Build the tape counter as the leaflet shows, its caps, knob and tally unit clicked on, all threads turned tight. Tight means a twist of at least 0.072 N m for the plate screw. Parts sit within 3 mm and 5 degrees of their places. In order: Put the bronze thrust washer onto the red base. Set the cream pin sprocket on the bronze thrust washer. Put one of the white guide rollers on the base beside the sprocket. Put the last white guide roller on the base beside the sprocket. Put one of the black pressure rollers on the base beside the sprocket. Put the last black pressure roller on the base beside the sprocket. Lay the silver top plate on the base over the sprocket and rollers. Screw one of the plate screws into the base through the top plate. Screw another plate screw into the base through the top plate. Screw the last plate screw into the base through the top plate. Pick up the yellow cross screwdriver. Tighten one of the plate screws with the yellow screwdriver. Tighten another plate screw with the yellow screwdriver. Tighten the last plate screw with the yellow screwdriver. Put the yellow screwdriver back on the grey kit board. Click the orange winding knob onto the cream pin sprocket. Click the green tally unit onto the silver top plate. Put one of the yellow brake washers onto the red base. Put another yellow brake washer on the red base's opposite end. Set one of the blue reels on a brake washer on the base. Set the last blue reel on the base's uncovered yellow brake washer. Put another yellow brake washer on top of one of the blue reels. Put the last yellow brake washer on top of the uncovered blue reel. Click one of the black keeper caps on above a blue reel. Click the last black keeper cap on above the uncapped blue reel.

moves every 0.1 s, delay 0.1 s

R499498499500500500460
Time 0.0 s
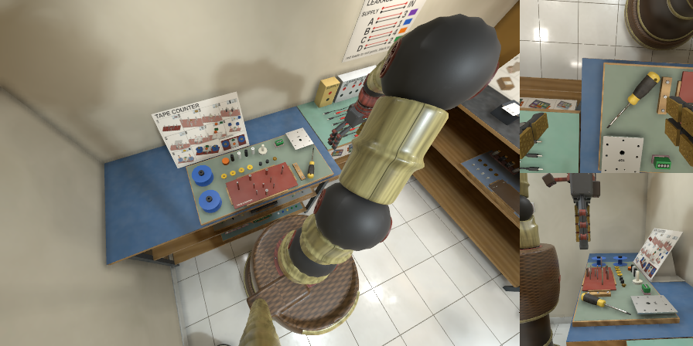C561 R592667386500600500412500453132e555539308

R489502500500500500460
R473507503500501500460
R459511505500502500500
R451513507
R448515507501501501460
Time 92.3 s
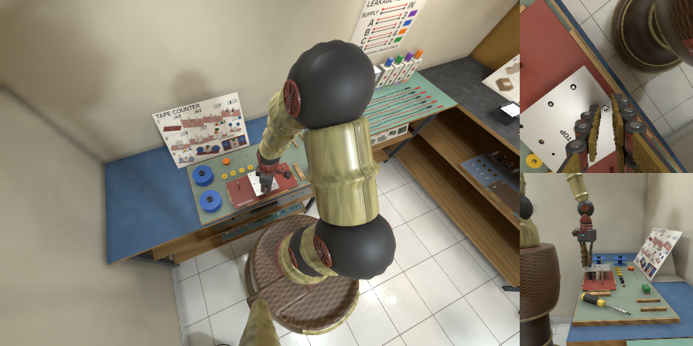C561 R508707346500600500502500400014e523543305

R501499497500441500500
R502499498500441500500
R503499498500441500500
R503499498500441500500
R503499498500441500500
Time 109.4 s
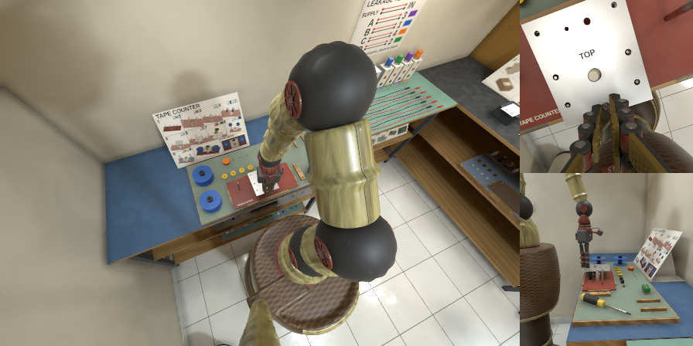C561 R509707345500600500600500503008e524543304

R498499500500553501500
R499498501500555500500
R499499501500555500500
R500499501500555500500
R500499502500555500500
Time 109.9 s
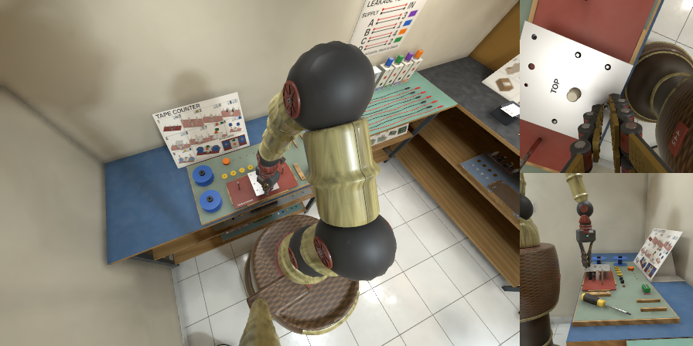C561 R508707345500600500557500418008e523543305

R501498502500555500500
R502498502500555500500
R502498502500555500500
R503498501500555500500
R503498501500555500500
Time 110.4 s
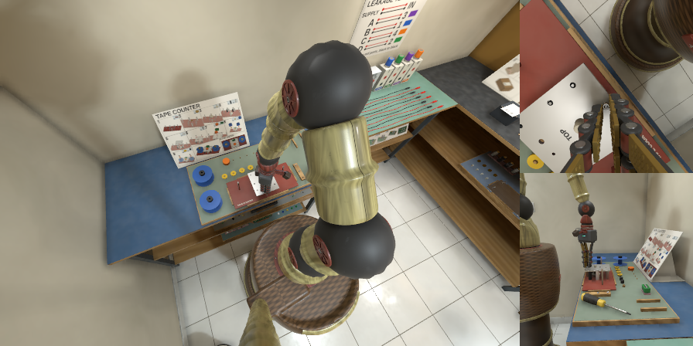C561 R508707347500600500458500409008e523544305

R504498501500555500500
R504498500500555500500
R504498500500555500500
R504498499500554500500
R504498498500554499500
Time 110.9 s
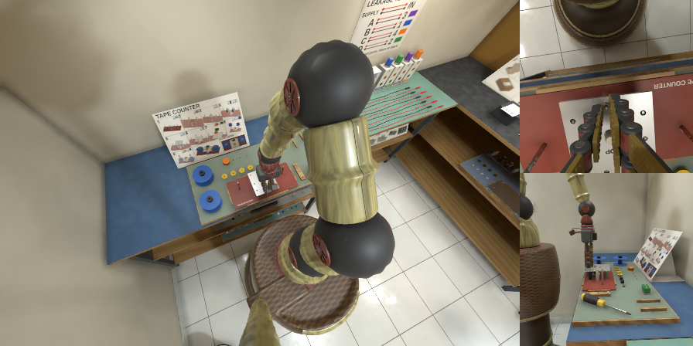C561 R509707348499600500400500491008e524544306

R503498498500555499500
R503498497500555500500
R503498497500555500500
R502498496500555500500
R502498496500555500500
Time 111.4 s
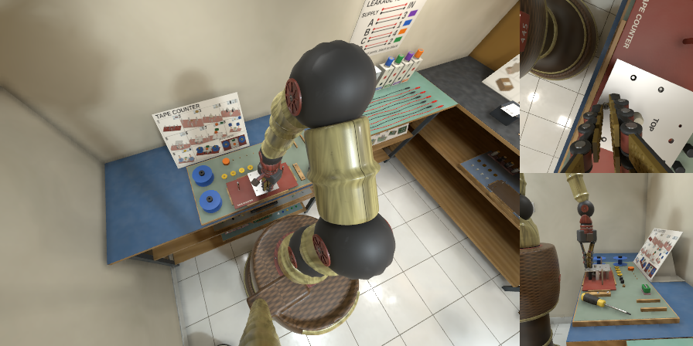C561 R510707347500600500442500581008e524544305

R501498496500555500500
R500498496500555500500
R500498496500555500500
R499498496500551500500
R500498498500532500500
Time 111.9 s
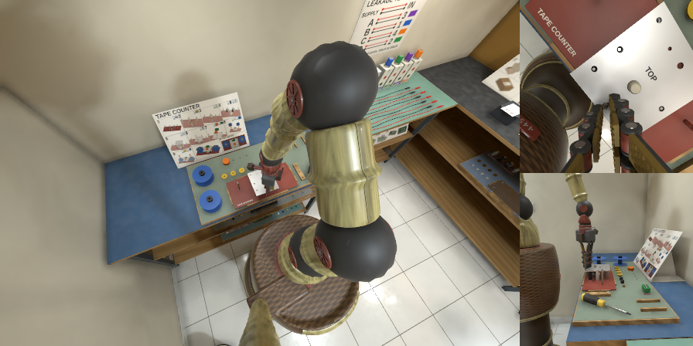C561 R511707346500600501540499592008e524544304

hold
hold
hold
R501498499500500501507
hold
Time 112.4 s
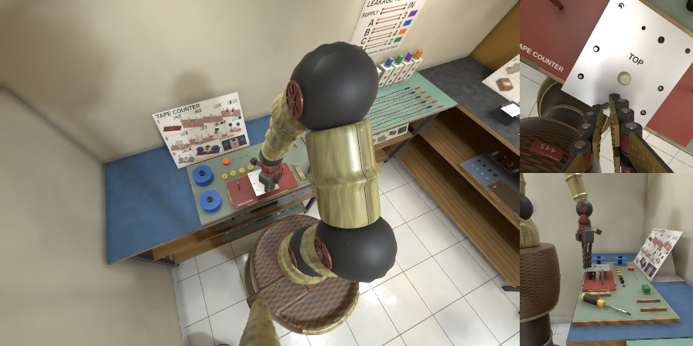C561 R510707345500600500556500583008e524543304

R501498499500500500500
hold
hold
hold
R500498500
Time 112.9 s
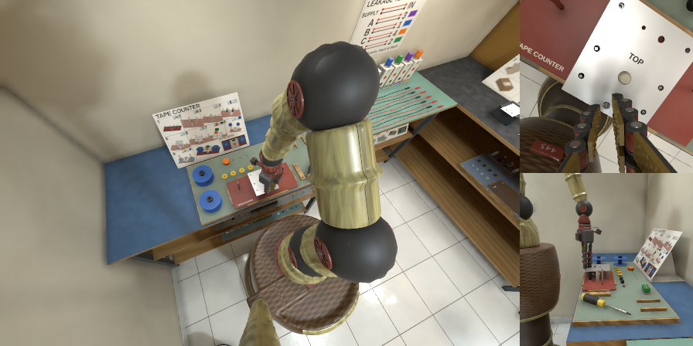C561 R511707345500600500556500583015e524543304

R500494500
R503491501500499500500
R506488503500497500500
R513489509500493500500
R523492517500488500500
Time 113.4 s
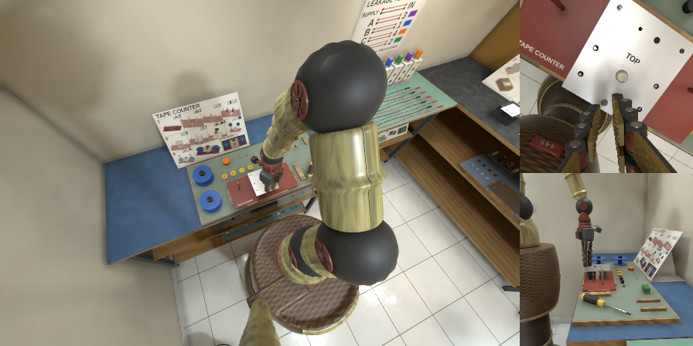C561 R512703347500600500553500585015e527541302

R530496522500484500500
R532498524500482500500
R532499524500482500500
R532500523500482499500
R532500523501482499500
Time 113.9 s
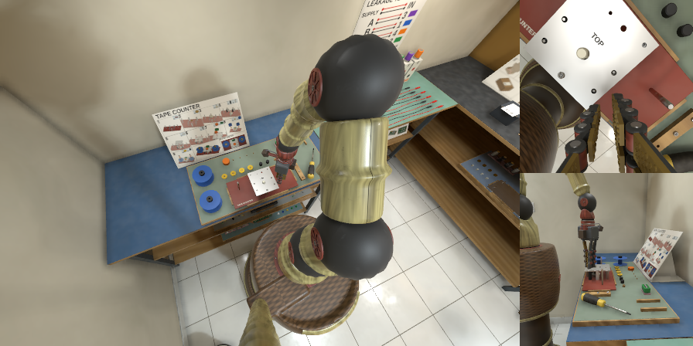C561 R528702359499600500525501597015e533543309

R532500524501482499500
R532501524501482499500
R531502523500481499500
R531507523500482499500
R530514523501483499500
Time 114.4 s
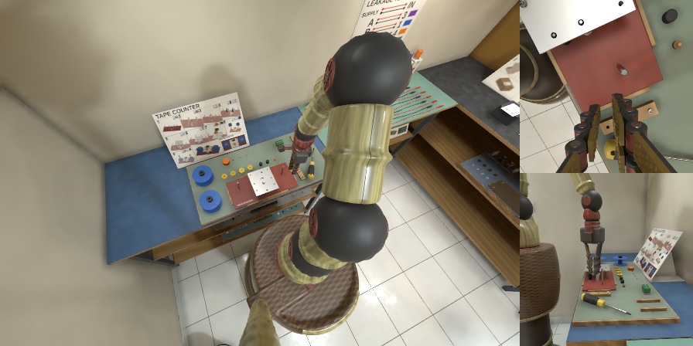C561 R545704373499600500491500600015e541548318

R524520518501486499500
R515524510501491499500
R506519503501496499500
R501508499
hold
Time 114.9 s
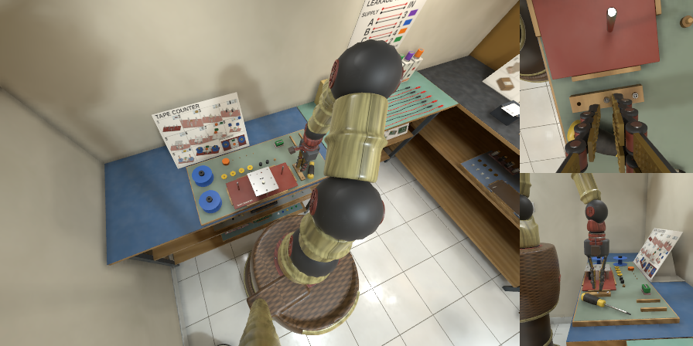C561 R553715379499600500473500596015e545555327

hold
hold
R500499500
R499499500
hold
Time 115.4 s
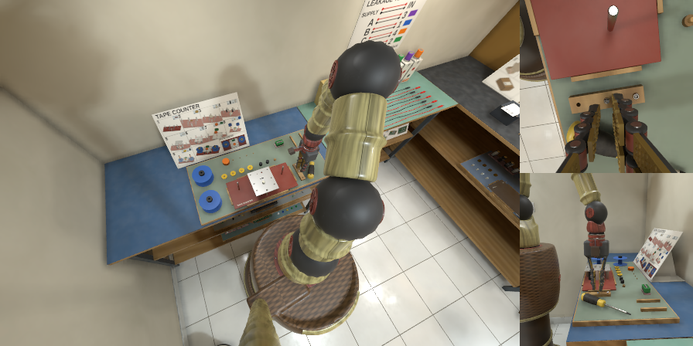C561 R554715380500600500473500596015e545555328

hold
hold
R500505499
R500511499
R499511499
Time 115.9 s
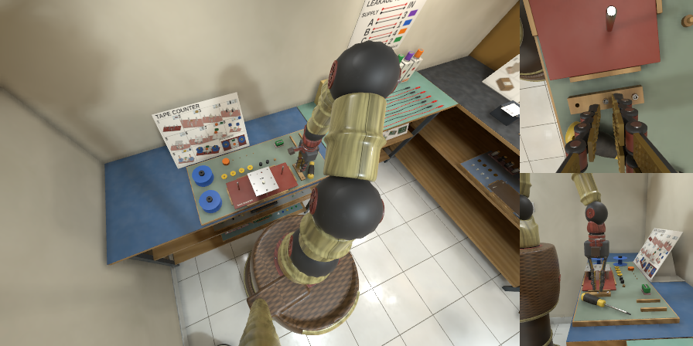C561 R554716380500600500473500596015e546557330

R499507499
R500503498
R500500498
R500500498500500500492
hold
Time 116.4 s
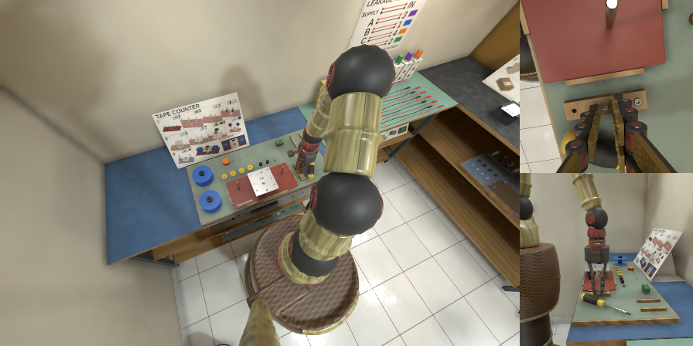C561 R553719380500600501473499596015e546558331

hold
hold
hold
hold
hold
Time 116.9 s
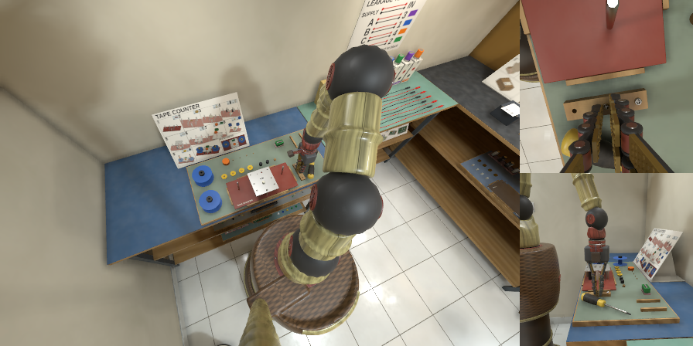C561 R553720380500600500473500596008e546558331

hold
R500499499500500500497
hold
hold
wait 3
R499491498
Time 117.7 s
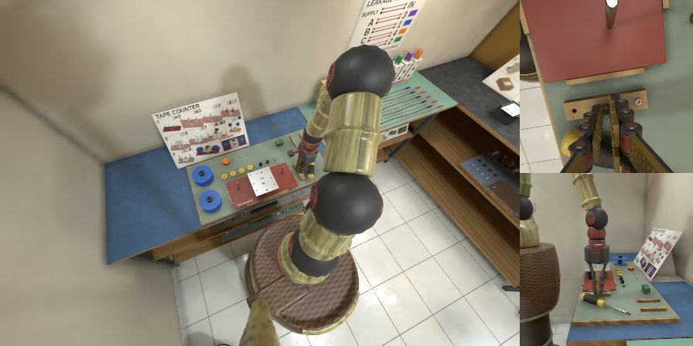C561 R554720380500600500473500596008e546558331

R499483498
R500477499
R499473499500499500500
R493463498500494500500
R486456497500488500500
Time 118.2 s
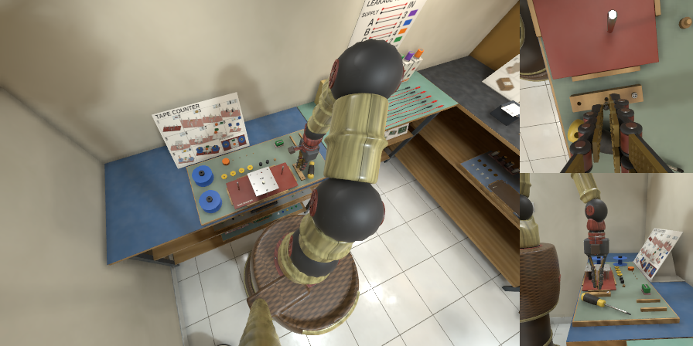C561 R553709379500600501472499596008e544550322

R475461495500480500500
R465472493499472500500
R460485492499468500500
R460494492499467500500
R460499491499467500500
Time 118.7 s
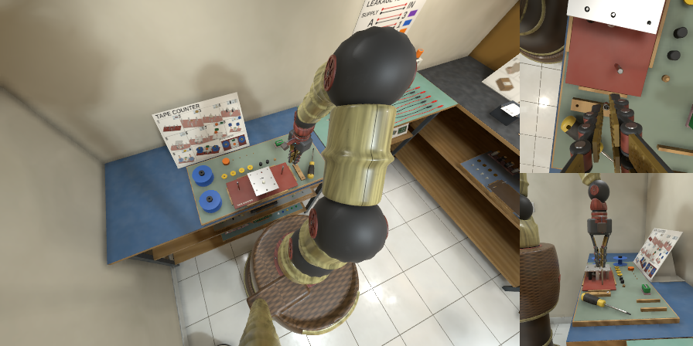C561 R537694377501600501432500573008e535543312

R460500491500467501500
R460500491500467501500
R461500492499467501500
R461501492499467501500
R460501492500467501500
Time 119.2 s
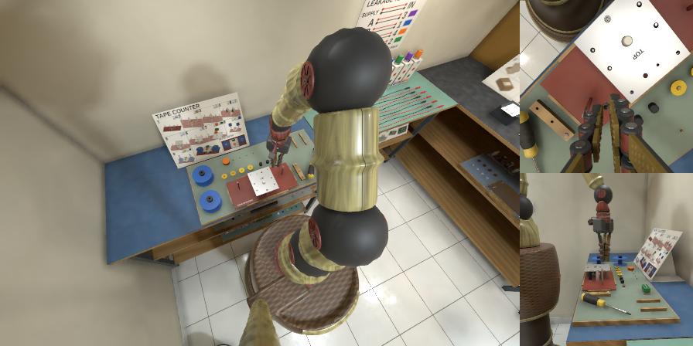C561 R516694373501600500402501520008e527543310

R460501492500467501500
R461502492499467501500
R461506492499468502500
R463511493500469502500
R473517494500477501500
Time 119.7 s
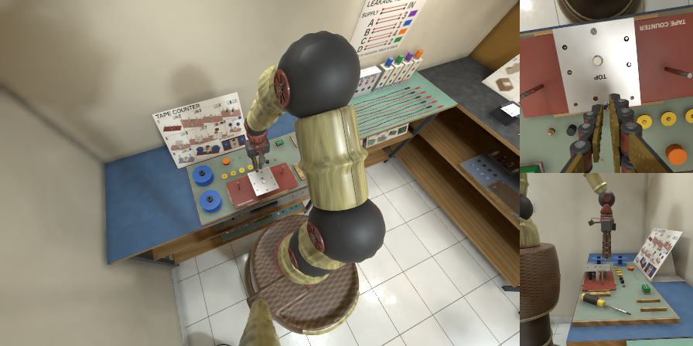C561 R494697369501600500408501460008e517545311

R484519496500486501500
R493513498500493501500
hold
hold
R502498499500500501500
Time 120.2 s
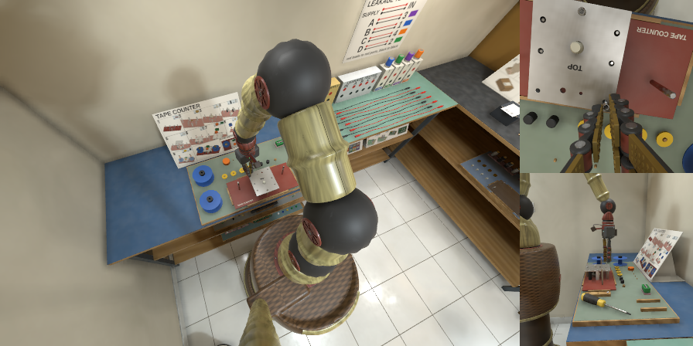C561 R488703367501600500418501443008e514548314

hold
hold
hold
hold
hold
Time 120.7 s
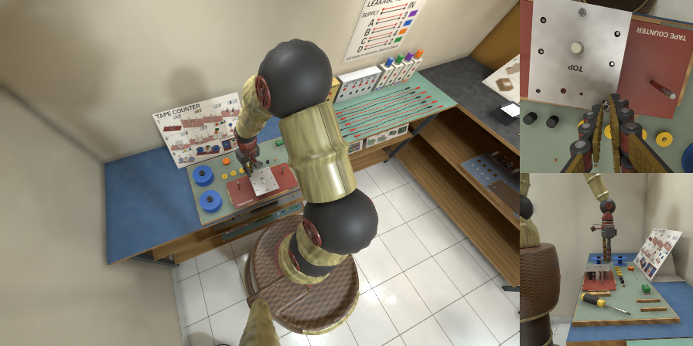C561 R488703367500600500418500443008e514548314

R502498500
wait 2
R501499499
hold
R501500499
R502501500501500501500
R502503500
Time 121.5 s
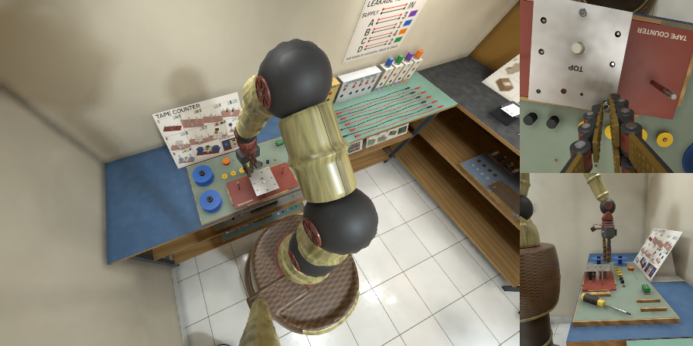C561 R488704367500600501418500443008e514548315

R501503499
R501503499
R501503500
R501502500
hold
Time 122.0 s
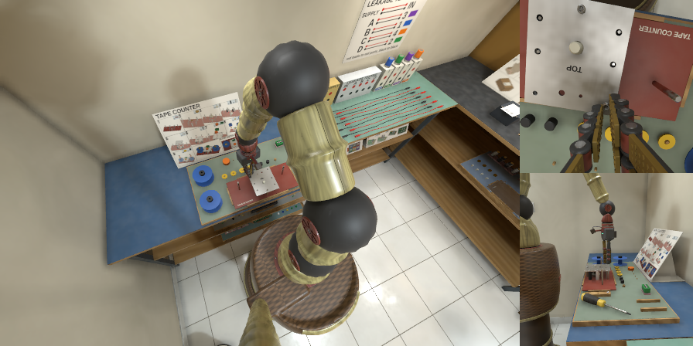C561 R488706367500600501418500443008e514549316

hold
R503499500500524500500
R503498500499549500500
R504498500499558500500
R504498499500558500500
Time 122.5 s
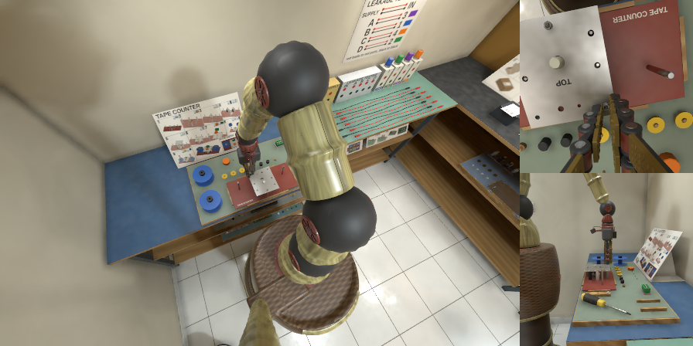C561 R489706367500600500400500498008e514549316

R504498498500557500500
R504498498500558500500
R503498497500558500500
R503498497500558500500
R502498496500558500500
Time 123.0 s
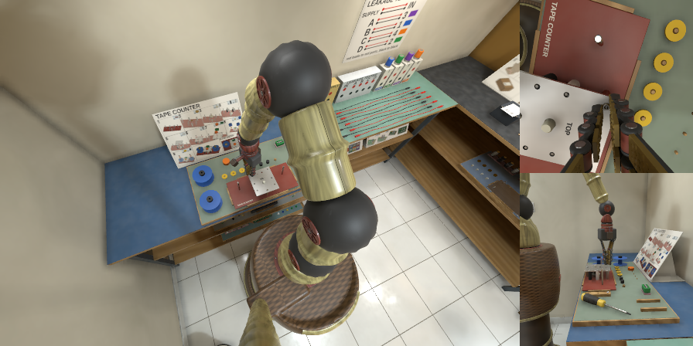C561 R490706367500600501452499588008e514549316

R502498496500558500500
R501498496500558500500
R500498496500558500500
R500498496500558500500
R499498497500553500500
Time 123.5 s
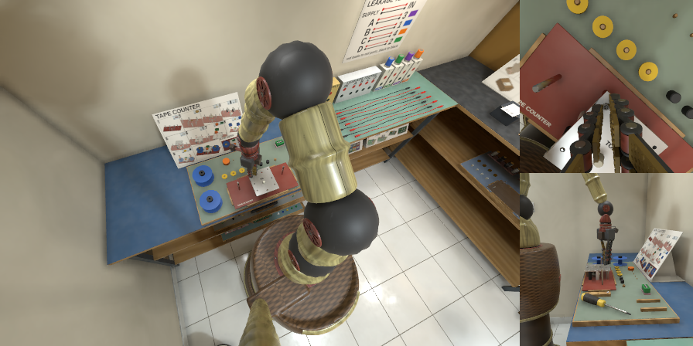C561 R490706365500600501557499582008e514549314

R500498498499533500500
hold
R501498499500502500500
hold
hold
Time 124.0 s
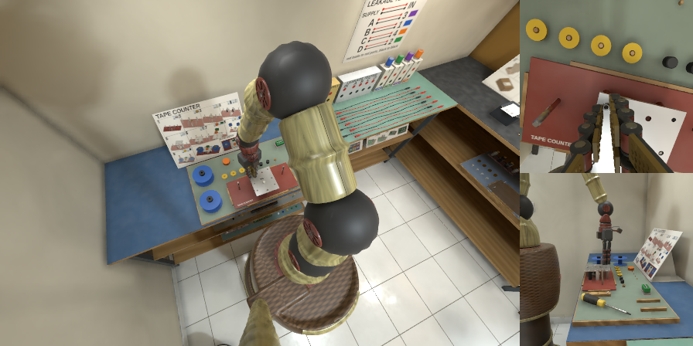C561 R490706365500600501579499562008e514549314

R501498499500500501506
hold
hold
hold
hold
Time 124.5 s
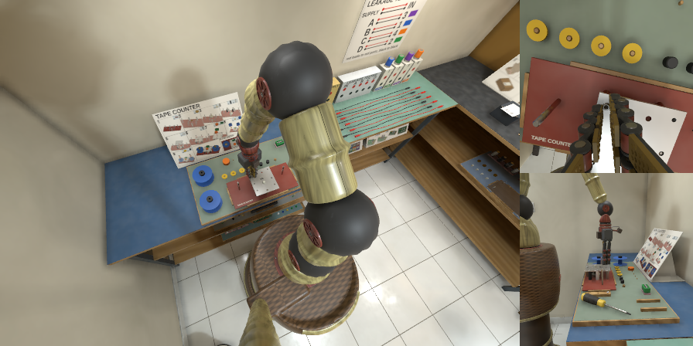C561 R490706365500600501579500562011e514549314

hold
R501499500500496500500
R502499501500475500500
R502499502500452500500
R502499502500443500500
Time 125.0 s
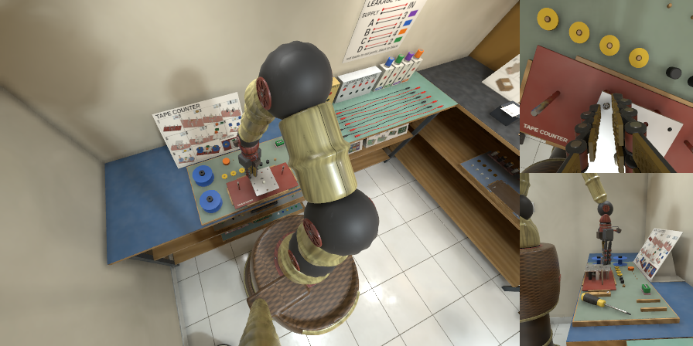C561 R490706365500600500551500586014e514549315

R501499502500441500500
R500498502500441500500
R500498502500441500500
R500499501500441500500
R500499501500441500500
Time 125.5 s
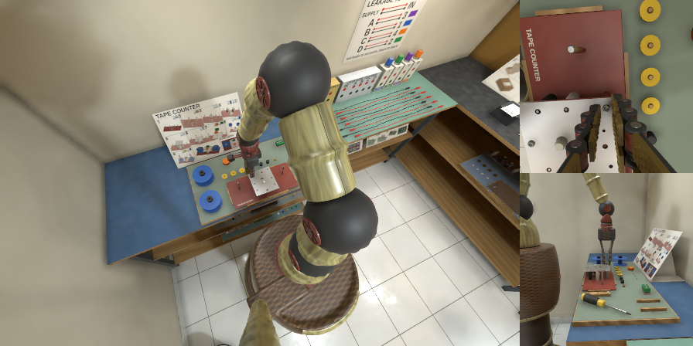C561 R490706367500600500445500583014e514549316

R500499500500441500500
R499498500500440500500
R499499499500440500500
R499499499500441500500
R500499499500441500500
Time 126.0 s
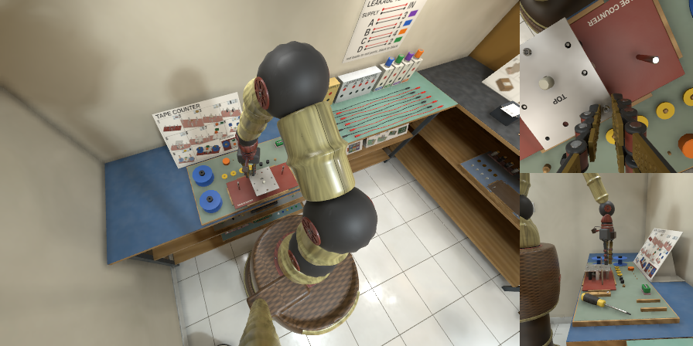C561 R489707367500600501401500486014e513549316

R500498499500441500500
R500499499500441500500
R500499498500441500500
R500499498500441500500
R500499498500441500500
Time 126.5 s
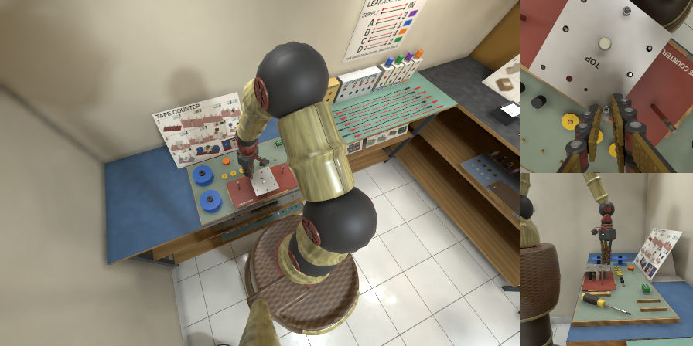C561 R488707366500600501470501405014e513549316

R500499498500441500500
R501498497500441500500
R501498497500441500500
R502499497500441500500
R503499497500441500500
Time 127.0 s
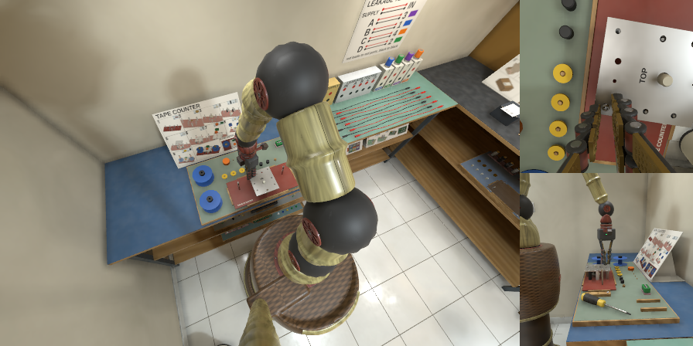C561 R488707365500600500573500431014e513549315

R503499498500441500500
R503498498500440500500
R504498499500444500500
R503498499500466500500
R502499499500488500500
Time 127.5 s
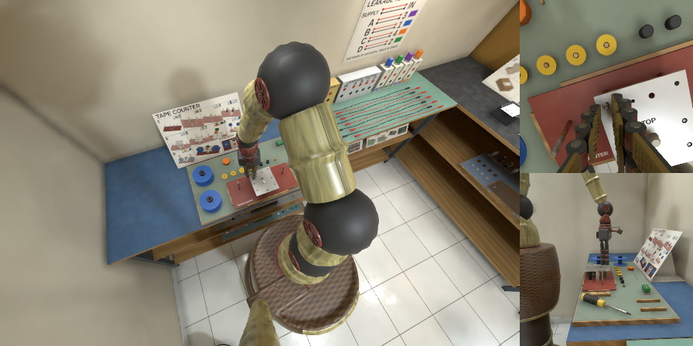C561 R489707364500600500598500521014e514549315

hold
hold
R501498500500501500493
hold
hold
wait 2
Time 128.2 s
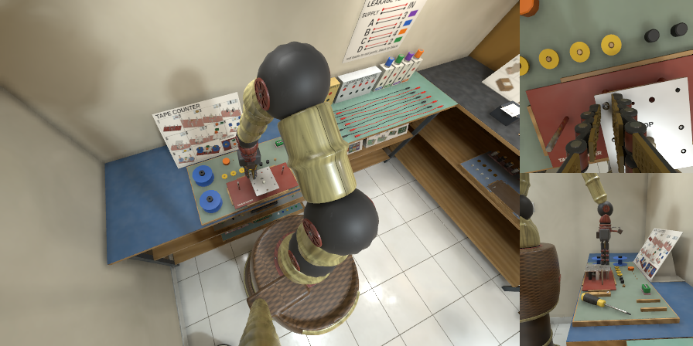C561 R489707364500600500598500522011e514549315

hold
hold
hold
R501499500500504501497
R500499500500525500500
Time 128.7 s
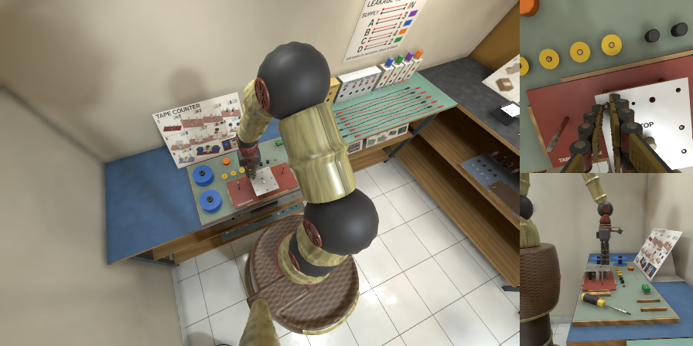C561 R489707364500600500598500520008e514549315

R498499500500547500500
R498499500501557500500
R498499501501559500500
R499499502500559500500
R500499502500559501500
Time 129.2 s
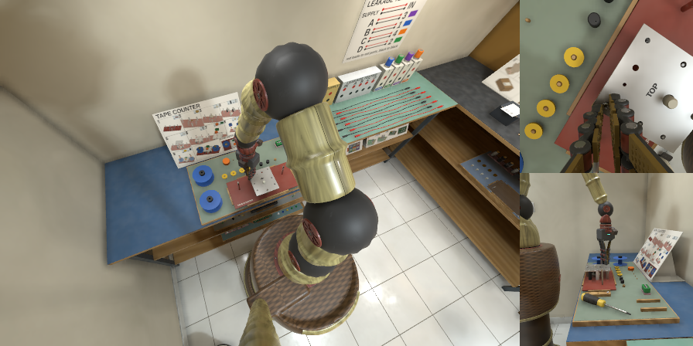C561 R488707365501600500569500427008e513549315

R501499502500560501500
R501499502500560500500
R502499502500559500500
R503499502500559500500
R503499502500559500500
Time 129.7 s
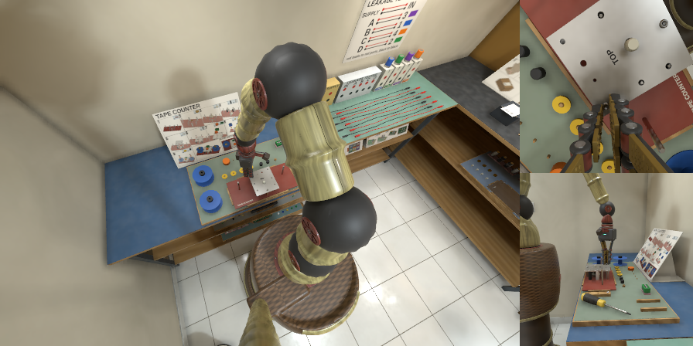C561 R488707367500600500464500407008e513550316

R504499501500559500500
R504499501500560500500
R504499500500560500500
R504499499500559500500
R504499498500559500500
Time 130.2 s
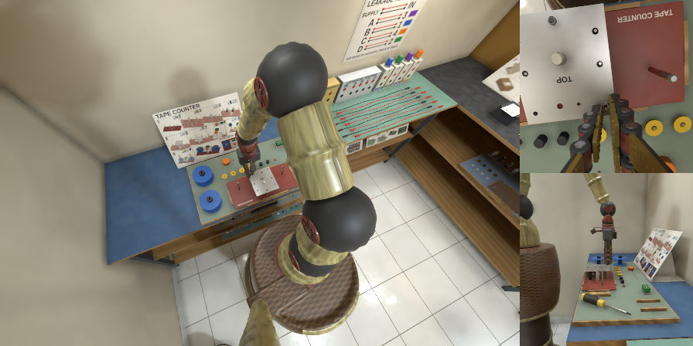C561 R489707368500600500400500492008e513550316

R504499498500559500500
R504499497500559500500
R503499496500559500500
R503499496500559500500
R502499496500560500500
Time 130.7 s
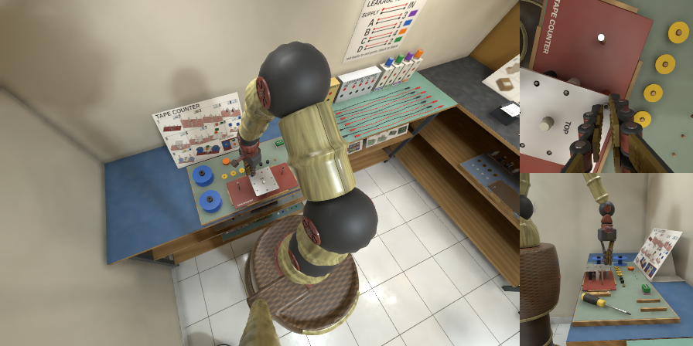C561 R490707367500600501449499586008e514549316

R501499496500560500500
R500499496500559500500
R500499496500559500500
R499499496500559501500
R499499497500555501500
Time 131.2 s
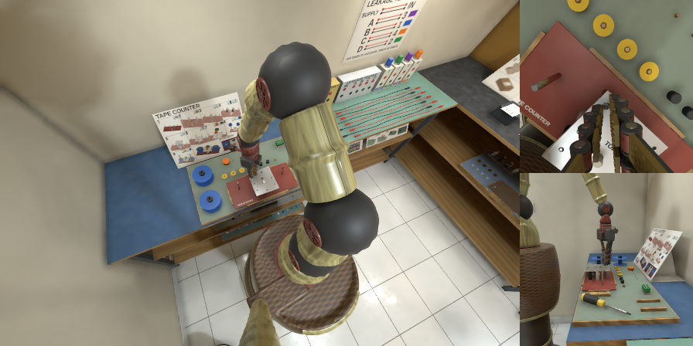C561 R490707365500600501556499583008e514549315

R499499498500534500500
R500499499500512500500
hold
hold
R501499500500499500506
